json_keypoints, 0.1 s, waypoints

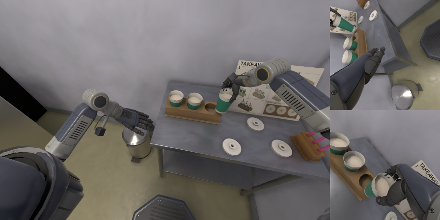R 633 -184 204, 0 0 -100, 95 31 -1, 68, tips 15 9 125, 21 91 126, 4 92 125, -13 88 122, -27 87 110. L 405 251 101, 11 22 -97, -25 95 19, 29, tips 56 -104 74, 27 -143 97, 5 -153 101, -18 -145 97, -40 -123 85. Base. Camera 110 16 648, 63 14 -77, 21 -98 0
{"right": {"points": [633.1, -184.0, 323.9, 590.8, -198.0, 204.2, 674.3, -170.7, 203.7], "thumb": [14.5, 8.8, 124.8], "index": [20.9, 91.4, 126.0], "middle": [4.0, 92.0, 125.4], "ring": [-12.9, 88.0, 121.7], "little": [-27.1, 87.4, 109.7]}, "left": {"points": [392.1, 224.2, 217.7, 398.9, 274.0, 106.0, 411.4, 227.1, 96.8], "thumb": [55.6, -103.8, 74.1], "index": [27.0, -143.0, 96.7], "middle": [4.7, -153.4, 101.5], "ring": [-17.5, -145.2, 97.4], "little": [-39.8, -122.9, 85.4]}, "base": [0.0, 0.0, 0.000]}

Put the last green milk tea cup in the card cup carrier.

{"right": {"points": [662.0, -139.0, 313.9, 627.2, -152.8, 194.1, 695.9, -125.5, 193.8], "thumb": [15.2, 23.4, 123.9], "index": [20.4, 82.9, 126.6], "middle": [4.6, 86.8, 125.1], "ring": [-12.9, 87.8, 121.7], "little": [-27.4, 89.1, 108.9]}, "left": {"points": [392.0, 223.3, 217.5, 398.8, 273.8, 106.1, 411.1, 226.9, 96.6], "thumb": [54.7, -103.7, 74.1], "index": [27.1, -142.7, 97.5], "middle": [4.8, -152.1, 102.6], "ring": [-17.4, -144.6, 96.7], "little": [-39.7, -122.9, 85.5]}, "base": [-0.2, 0.1, -0.001]}
